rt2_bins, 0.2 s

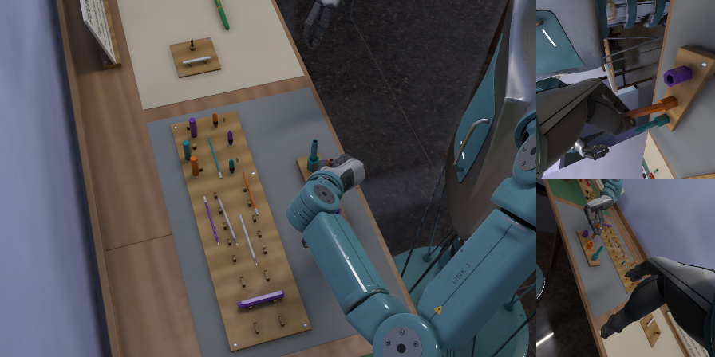R 431 -215 205, 1 0 -100, 42 91 0, 96, tips 15 -12 123, 21 106 124, 4 106 125. L 368 59 108, 49 -67 -55, 81 58 1, 0, tips 15 -37 124, 18 -47 124, 6 -45 63. Base. Camera 285 791 1097, 15 -55 -82, -96 -27 0

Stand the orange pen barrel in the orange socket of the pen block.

0 128 128 128 128 128 128 0 128 128 128 128 128 128 128 128 128 130 127 127 131 130 138 255 128 127 128 128 129 127 128 128 128 128 128 128
